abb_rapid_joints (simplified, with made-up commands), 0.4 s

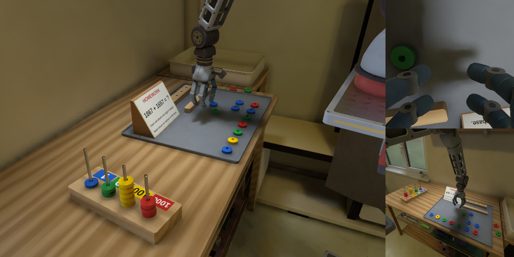R joints 13 66 87 0 27 -104, 759 -134 84, 0 0 -100, -2 100 0, 36, tips 18 -26 146, 18 26 147, -18 26 146, -18 -26 146. Torso joints 578. Base. Camera 178 822 587, 48 -73 -49, -83 -55 1
MoveAbsJ [12.8,66.3,87.0,0.1,26.9,-104.0], v10, fine, tool0;
g_MoveTo 36.5;
Set_thumb [18.5,-26.5,146.0];
Set_index [18.4,26.0,146.9];
Set_middle [-18.4,26.0,146.5];
Set_ring [-18.4,-25.9,146.2];
Set_torso [578.2];
Set_base [0.0,0.0,0.0];

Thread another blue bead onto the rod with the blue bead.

MoveAbsJ [20.6,72.6,74.4,-0.4,33.2,-111.5], v300, fine, tool0;
Set_thumb [18.5,-27.3,146.0];
Set_index [18.4,25.9,147.0];
Set_middle [-18.4,25.9,146.5];
Set_ring [-18.4,-26.0,146.1];
